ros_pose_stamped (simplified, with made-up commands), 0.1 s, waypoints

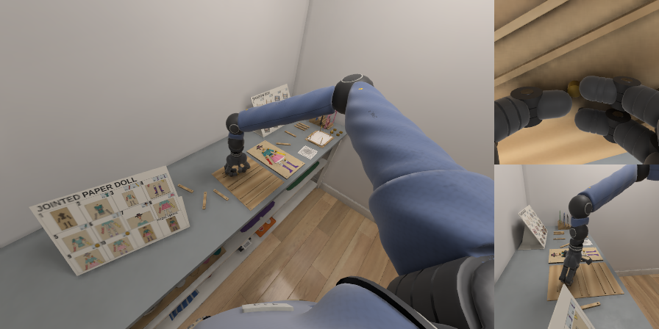R 812 -116 7, 17 -1 -98, 0 100 -1, 4, tips 0 -16 159, 15 12 161, -15 9 160. Base. Camera 138 -23 727, 70 -16 -69, -22 -97 0
pose: {position: {x: 0.8117, y: -0.1156, z: 0.0072}, orientation: {x: -0.003, y: 0.996, z: -0.004, w: 0.087}}
gripper: {position: 0.0037}
thumb: {thumb_x: 0.0000, thumb_y: -0.0157, thumb_z: 0.1589}
index: {index_x: 0.0152, index_y: 0.0116, index_z: 0.1607}
middle: {middle_x: -0.0152, middle_y: 0.0095, middle_z: 0.1597}
base: {forward: 0.0000, left: 0.0000, turn_left: 0.000}

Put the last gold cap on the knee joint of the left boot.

pose: {position: {x: 0.8123, y: -0.1183, z: 0.0149}, orientation: {x: -0.006, y: 0.996, z: -0.003, w: 0.087}}
gripper: {position: 0.0000}
thumb: {thumb_x: 0.0000, thumb_y: -0.0131, thumb_z: 0.1574}
index: {index_x: 0.0152, index_y: 0.0077, index_z: 0.1587}
middle: {middle_x: -0.0152, middle_y: 0.0094, middle_z: 0.1598}
base: {forward: 0.0000, left: -0.0001, turn_left: -0.001}
